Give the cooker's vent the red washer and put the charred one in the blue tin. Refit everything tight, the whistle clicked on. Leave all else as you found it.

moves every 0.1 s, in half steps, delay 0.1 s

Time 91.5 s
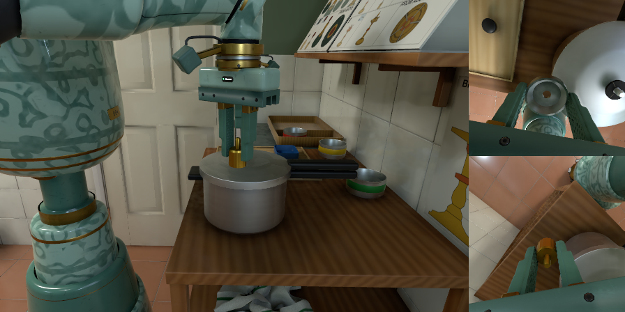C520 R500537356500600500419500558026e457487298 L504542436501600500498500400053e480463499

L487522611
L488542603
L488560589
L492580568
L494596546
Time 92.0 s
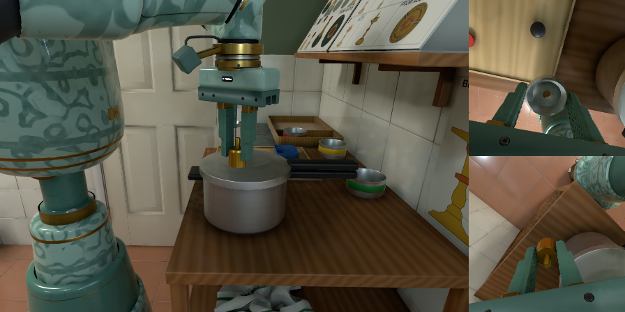C520 R500537356500600500419500558026e457487298 L500550463500600500499500400053e469465520

L497604528
L499604520
L500594512
L499580508
L498558502
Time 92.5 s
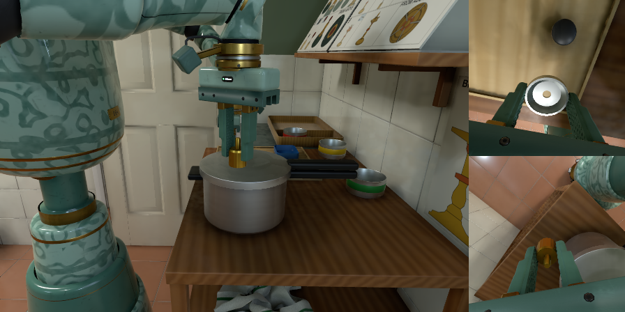C520 R500537356500600500419500558026e457487298 L500577471499600500499500400053e467479519

L500536500
L500522498
L500512498498500500517
L498506500
hold
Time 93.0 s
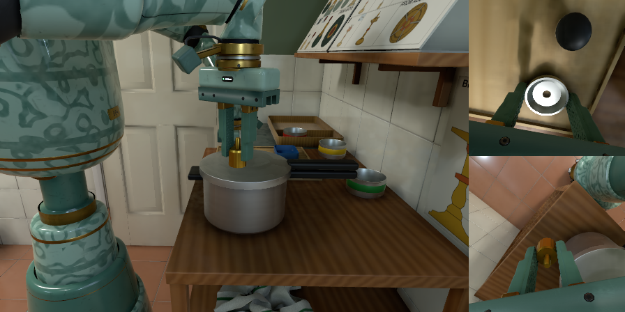C520 R500537356500600500419500558026e457487298 L500587472500600500499500400068e467486516

hold
hold
hold
L500480500
L500458500500500500488
L501430496
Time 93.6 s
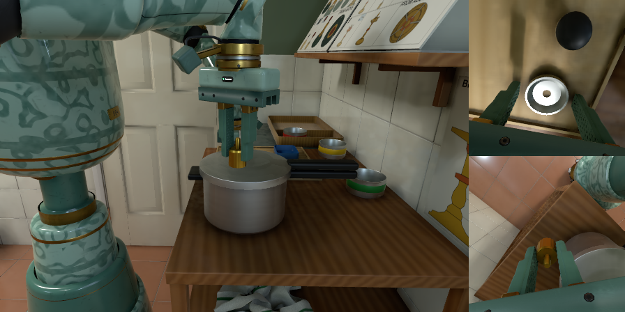C520 R500537356500600500419500558026e457487298 L500586472500600500499500400070e467485517

L499410492
L500396488502500500500
L501390482
L501390472
L503398460
